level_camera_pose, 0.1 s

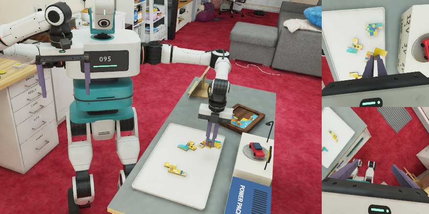R -286 478 898, 0 100 0, -96 0 -28, 128. L 261 738 1014, 0 100 -1, 97 -1 -25, 12. Base. Camera 825, 4 50 87, 100 -7 0
R428620474500600500404500472128 L565685503500600499597499475012 B500500500

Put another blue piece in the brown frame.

L571684518500600499588500452000
